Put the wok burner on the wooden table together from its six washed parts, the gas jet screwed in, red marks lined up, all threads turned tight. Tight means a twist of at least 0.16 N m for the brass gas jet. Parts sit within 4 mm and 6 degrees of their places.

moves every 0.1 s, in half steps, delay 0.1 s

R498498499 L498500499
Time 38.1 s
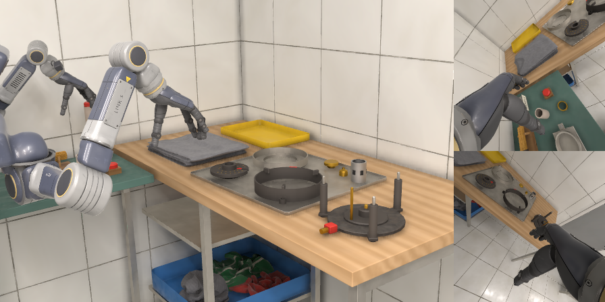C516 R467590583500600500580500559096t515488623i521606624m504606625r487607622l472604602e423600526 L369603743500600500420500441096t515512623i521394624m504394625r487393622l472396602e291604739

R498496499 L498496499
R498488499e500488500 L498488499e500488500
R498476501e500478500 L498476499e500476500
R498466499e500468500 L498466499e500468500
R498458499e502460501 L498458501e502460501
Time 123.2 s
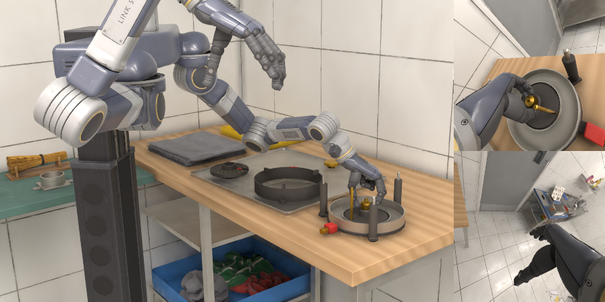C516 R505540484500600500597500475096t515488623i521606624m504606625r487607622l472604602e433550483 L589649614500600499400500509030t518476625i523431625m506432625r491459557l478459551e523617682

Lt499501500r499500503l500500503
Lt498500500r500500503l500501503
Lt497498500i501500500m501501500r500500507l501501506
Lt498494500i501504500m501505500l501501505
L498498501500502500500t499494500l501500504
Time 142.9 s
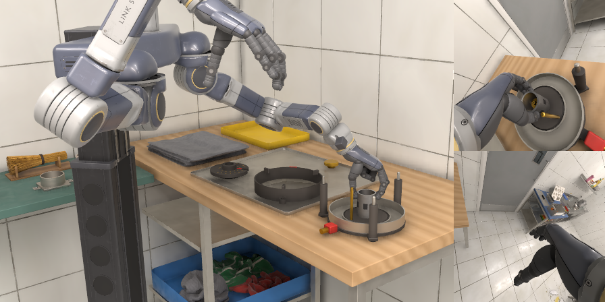C516 R505540484500600500597500475096t515488623i521606624m504606625r487607622l472604602e433550483 L590643614500600500400500504044t514485625i524426625m506425626r490457556l478458551e532602688

Lt500503500i500497500m500497500
Lt500504500i500496500m500496500
Lt500507500i500492500m500492500r500501502l500501501
Lt501504500i500493500r500503503l501503503
Lr500502506l500501504
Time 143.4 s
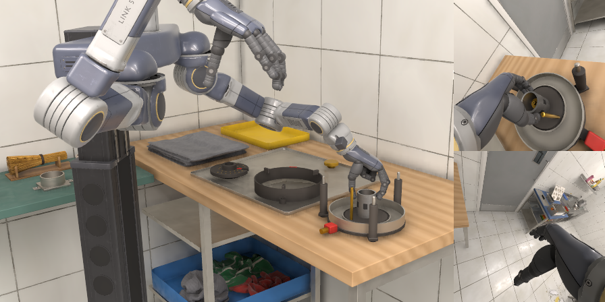C516 R505540484500600500597500475096t515488623i521606624m504606625r487607622l472604602e433550483 L590643615500600500400500504054t514490625i524421626m506420626r490458556l478458551e532602688

Lt501499500r500501504l501501503
Lr500500503l500499504
Lr500500502l501501504
Lr500500502l501501504
Lr500500502
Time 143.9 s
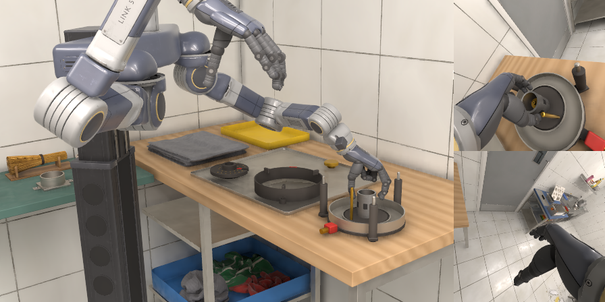C516 R505540484500600500597500475096t515488623i521606624m504606625r487607622l472604602e433550483 L590643615500600500400500504060t515491625i524416626m506416626r490460562l478460556e532602688

Lr500500502
Lr500500502
L499490502
L499476502
L498462501
L498450501
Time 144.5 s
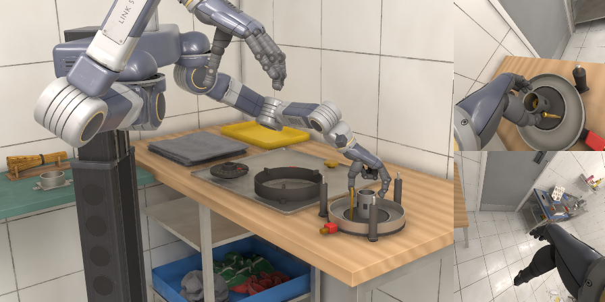C516 R505540484500600500597500475096t515488623i521606624m504606625r487607622l472604602e433550483 L590640615500600500400500504060t515491625i524416626m506416626r490460566l479461559e533601688

L499444502e518470499
L499444502e518468499
L498450501e515474496
L498462501
L499476502
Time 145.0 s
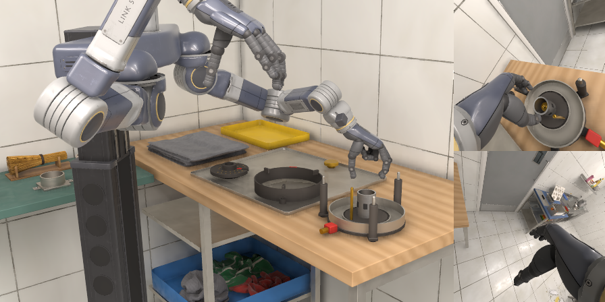C516 R505540484500600500597500475096t515488623i521606624m504606625r487607622l472604602e433550483 L590627614500600500400500504060t515491625i524416626m506416626r490460566l479461559e537594688

L499488502
hold
hold
B500500501
B496503507
B488508518
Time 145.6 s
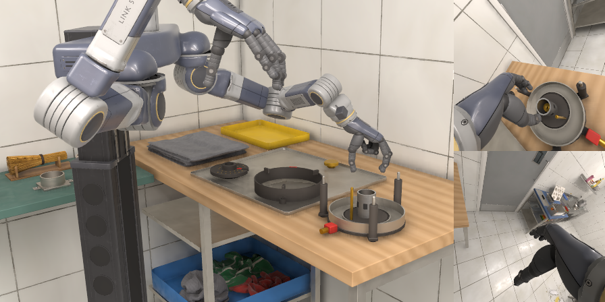C516 R505540484500600500597500475096t515488623i521606624m504606625r487607622l472604602e433550483 L590623615500600500400500504060t515491625i524416626m506416626r490460566l479461559e538593688

B479513531
B472517543
B465521554
B459524562
B455526568
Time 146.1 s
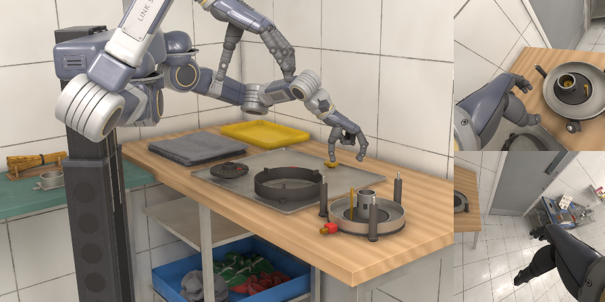C516 R511540504500600500599500488096t515488623i521606624m504606625r487607622l472604602e440550493 L578623644500600500400500491060t515491625i524416626m506416626r490460566l479461559e516593710

B452527573
B451527575
B452527574
B454527570
B457525565
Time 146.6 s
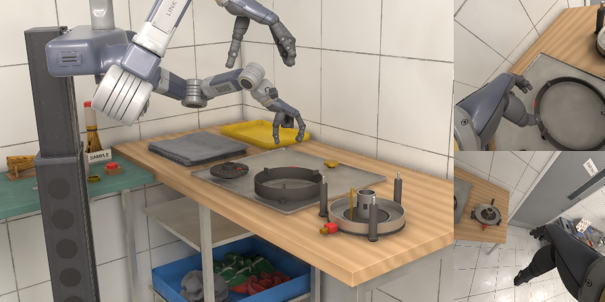C516 R515540546500600500599500515096t515488623i521606624m504606625r487607622l472604602e450550516 L541623699500600500407500464060t515491625i524416626m506416626r490460566l479461559e464593745

B462522558
B469518549
B476514537
B484510525
B493505512
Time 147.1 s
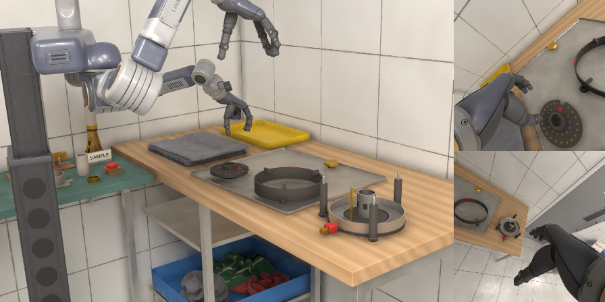C516 R510540577500600500594500535096t515488623i521606624m504606625r487607622l472604602e453550534 L504623732500600499416500446060t515491625i524416626m506416626r490460566l479461559e420593762

hold
hold
hold
hold
hold
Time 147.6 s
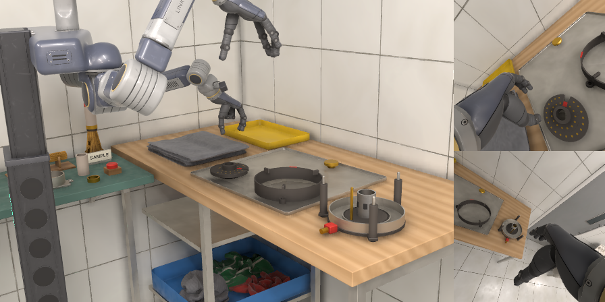C516 R511541580500600500593500537096t515488623i521606624m504606625r487607622l472604602e453550536 L501624735500600500417500444060t515491625i524416626m506416626r490460566l479461559e415593763

hold
hold
hold
hold
L496498495500494500500t500502500i500497500m500498500
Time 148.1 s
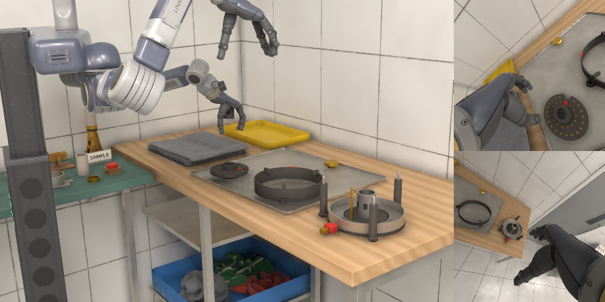C516 R510540580500600500593500537096t515488623i521606624m504606625r487607622l472604602e453550536 L501623735500600500417500444060t515491625i524416626m506416626r490460566l479461559e415593763

L495498489500484500500
L493500483500478500500
L494502479500472500500
L495504474500466500500
L492506473500464500500
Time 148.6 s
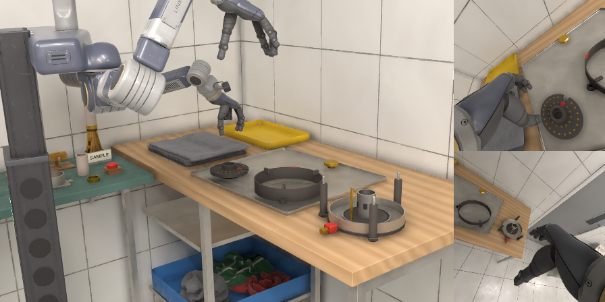C516 R510540580500600500593500537096t515488623i521606624m504606625r487607622l472604602e453550536 L500624731500600500427500432064t515492625i524414626m506414626r490460566l479461559e420594760

L492512473500464500500e539502470
L493518475500464500500
L492526479502468499500
L493536481500474500500
L497538488500484500500
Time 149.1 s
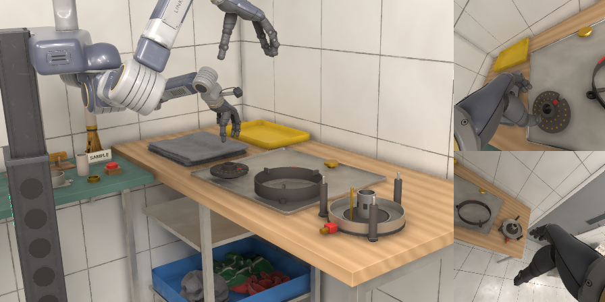C516 R510540580500600500593500537096t515488623i521606624m504606625r487607622l472604602e453550536 L499628724500600500454500411064t515492625i524413626m506414626r490460566l479461559e429596751

L497532497
L498518501500498500500
L496506501
hold
hold
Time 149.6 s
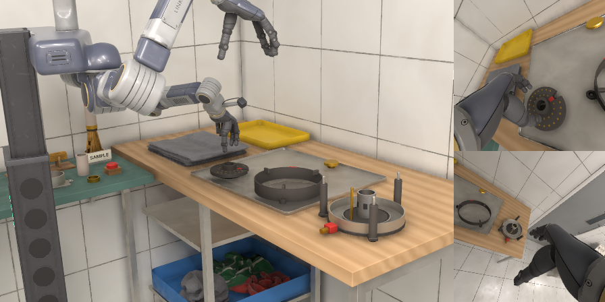C516 R510540580500600500593500537096t515488623i521606624m504606625r487607622l472604602e453550536 L499635723500600500461500408064t515492625i524413626m506414626r490460566l479461559e430600748

L497514503
L495530505
L492544509e484514502
L492550509
L495548505
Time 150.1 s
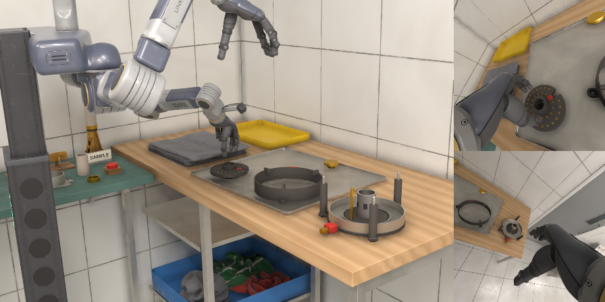C516 R510540580500600500593500537096t515488623i521606624m504606625r487607622l472604602e453550536 L498641723500600500461500408064t515492625i524413626m506414626r490460566l479461559e428602748

L497542503
L496534501
L496526501
L498514501
hold
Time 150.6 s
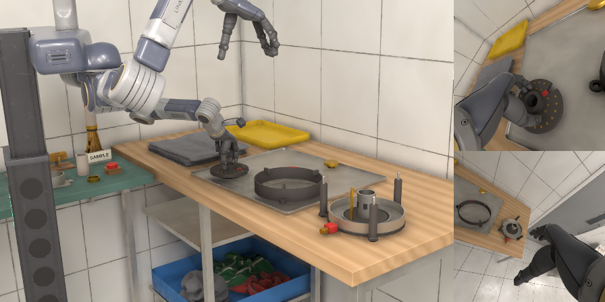C516 R510540579500600500593500537096t515488623i521606624m504606625r487607622l472604602e453550536 L497652724500600500461500408064t515492625i524413626m506414626r490460566l479461559e425607747

hold
hold
Lt500497500i500505500m500505500
hold
Lm500505500
Lt500497500i500505500m500506500
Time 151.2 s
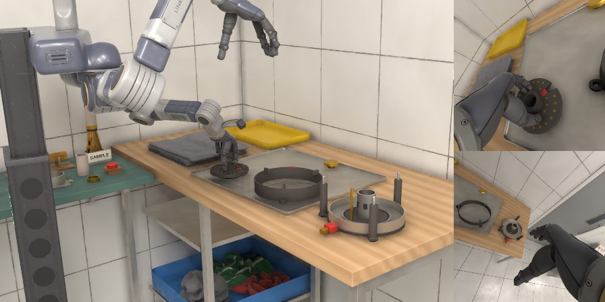C516 R510540580500600500593500537096t515488623i521606624m504606625r487607622l472604602e453550536 L497652724500600500461500408057t515490625i524418626m506418626r490460566l479461559e425607747

Lt500497500i500505500m500506500
Li500505500m500506500
Lt500496500i500505500m500506500
Li499501500m500501500
Lt500496500m500500499
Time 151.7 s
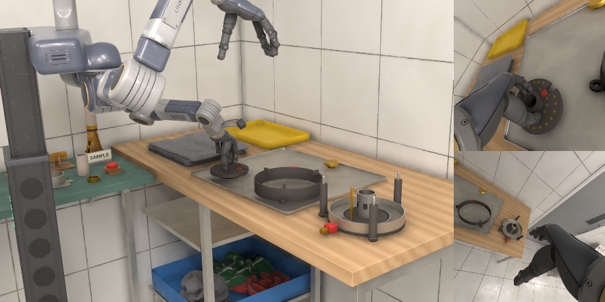C516 R510540580500600500593500537096t515488623i521606624m504606625r487607622l472604602e453550536 L498652724500600500461500408047t515486625i524423626m506424626r490460566l479461559e425607747

Lt500495500
Lt500495499
Lt500494499i500504500m500504499
Lt501479495i499512498m500513497r500499498l500499498
Lt503465489i498520495m500520493r500500497l501500497
Lt504460486i498522494m500521492r500500497l501500497
L496498501t504460485i498522494m500522492r500500497l501500497
Lr500500497
Lm499521493l500500498
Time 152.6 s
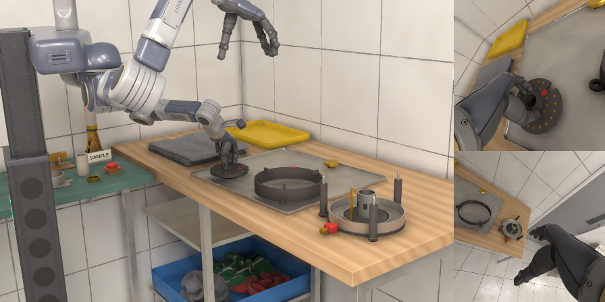C516 R510540580500600500593500537096t515488623i521606624m504606625r487607622l472604602e453550536 L497653724500600500461500408041t516481624i524424625m506425625r490460562l479461556e425607747

Lr500499497l500500498
L498488501
L498472501i497522495r500499497l500499498e508484506
L499446502e513476511
L499424502e516470512
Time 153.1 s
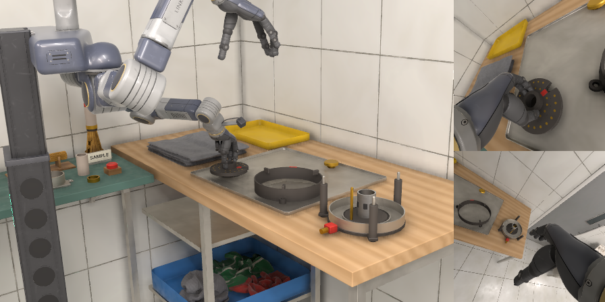C516 R510540580500600500593500537096t515488623i521606624m504606625r487607622l472604602e453550536 L497650724500600500461500408041t516481624i524424625m505425625r490459558l479460553e425606748

L496402501r500499499l500499499e521464509
L498392501e525458507
L498398501e525458507
L498410501r499499499l500499499e523460506
L498426501e520462505
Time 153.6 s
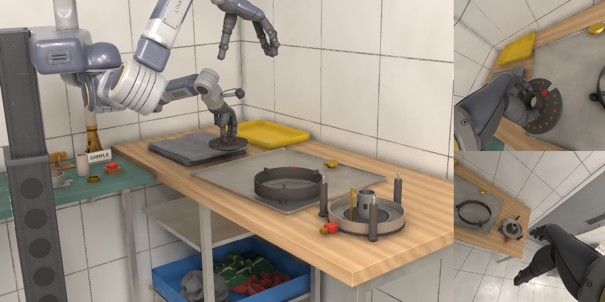C516 R510540580500600500593500537096t515488623i521606624m504606625r487607622l472604602e453550536 L497626724500600500461500408041t516481624i524424626m505425625r490458557l478459551e430597750

L496442501e515456510
L496462501e510460512
L496480501e504478507
Le502494501
hold
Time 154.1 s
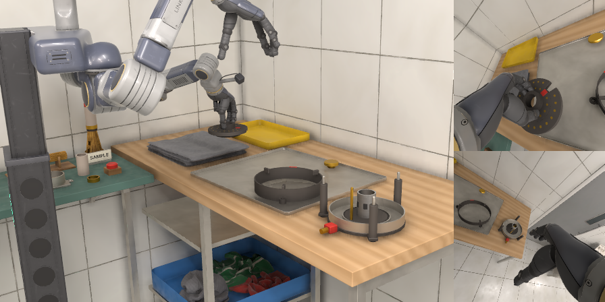C516 R510540580500600500593500537096t515488623i521606624m504606625r487607622l472604602e453550536 L497616724500600500461500408041t516481624i524424626m505425626r490457556l478458551e434588752

hold
B503498496
B510494485
B521487469
B532480454
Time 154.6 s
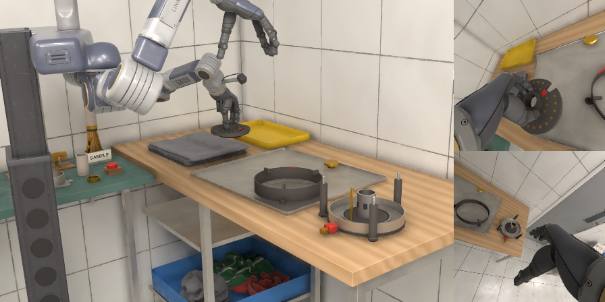C516 R510540576500600500594500534096t515488623i521606624m504606625r487607622l472604602e453550535 L502616721500600500458500409041t516481624i524424626m505425625r490457556l478458551e438588751

B540474443
B545470435
B547468431
B546469432
B543471437
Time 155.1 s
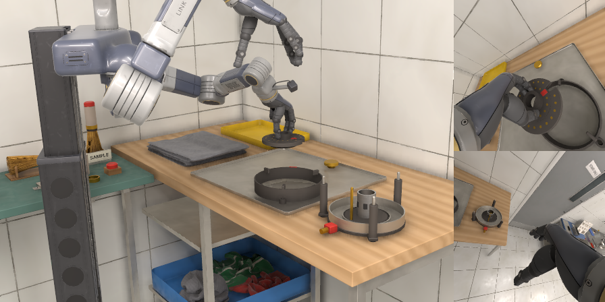C516 R520541541499600500599501511096t515488623i521606624m504606625r487607622l472604602e452550516 L545617683500600500438500422041t516481624i524424626m505425626r490457556l478458551e485588730

B537475446
B529481458
B519488472
B508495487
hold
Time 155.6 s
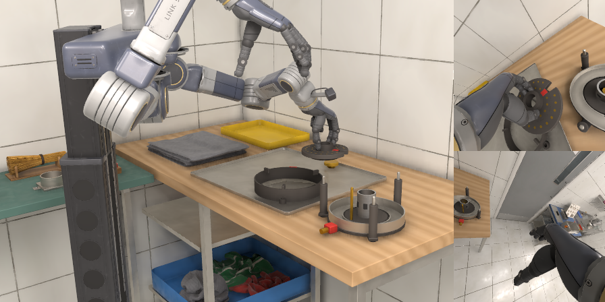C516 R519541514500600501600500495096t515488623i521606624m504606625r487607622l472604602e448550500 L568617651500600500426500433041t516481624i524424626m505425626r490457556l478458551e520588705

hold
hold
hold
hold
hold
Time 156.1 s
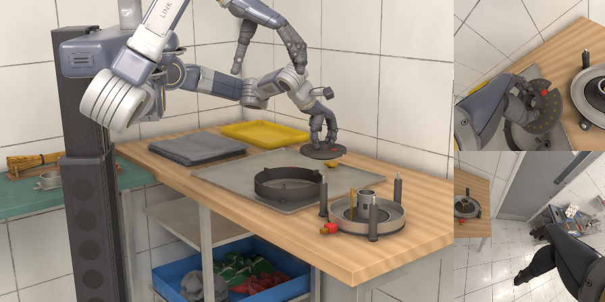C516 R518540516500600500600500495096t515488623i521606624m504606625r487607622l472604602e448550500 L566617652500600500426500433041t516481624i524424626m505425626r490457556l478458551e520588704

hold
hold
hold
L499492498500506500500
L504494491500514500500
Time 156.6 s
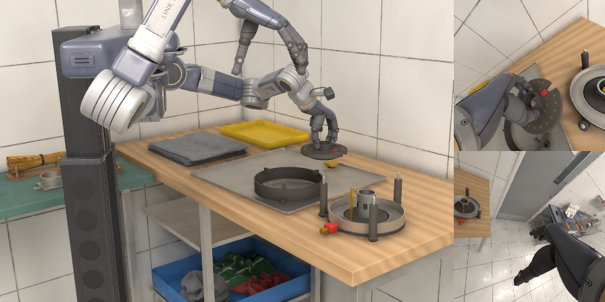C516 R518540516500600500600500495096t515488623i521606624m504606625r487607622l472604602e448550500 L567616652500600500426500433041t516481624i524424626m505425626r490457556l478458551e520588704

L506494486500522500500
L508494485500528500500t502460486i497523494m501521492r500499500
L510492483499532498500
L511492480499534498500
L510494478499536498500e498492513
